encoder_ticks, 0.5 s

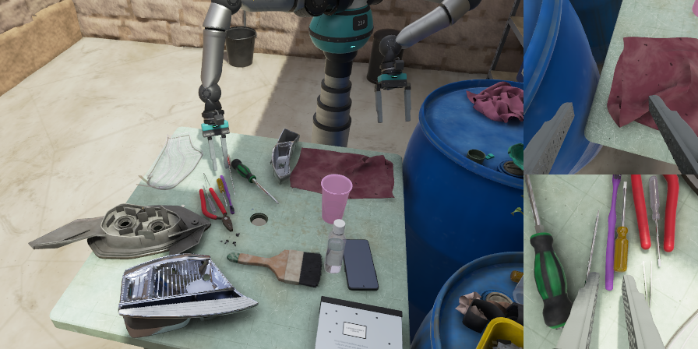R joints 18 105 -93 88 -138 -14 66, 166 -604 51, 42 -12 -90, -31 -95 -1, 24. L joints 98 10 -121 123 -144 65 107, 370 -81 159, 55 -28 -78, -45 -89 0, 80. Torso joints 227. Camera 1132 -1059 886, -65 41 -64, 53 85 0
2255,3244,995,3044,479,1888,2795,24,3159,2166,667,3447,415,2791,3263,80,227

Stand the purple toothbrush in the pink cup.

2290,3156,942,2960,546,1879,2729,22,3159,2164,668,3445,416,2791,3262,80,227
